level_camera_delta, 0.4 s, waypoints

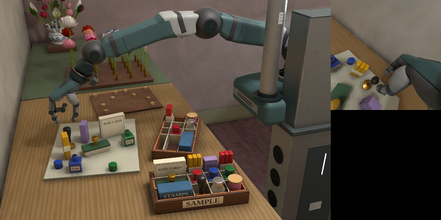R -332 526 1033, 0 100 0, -98 0 -18, 22, tips 15 21 124, 15 72 125, 7 44 74. Base. Camera 637, -1 44 90, 100 2 0

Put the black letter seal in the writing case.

R501536492500499500499t500500500i500500500m500500500 B500500500
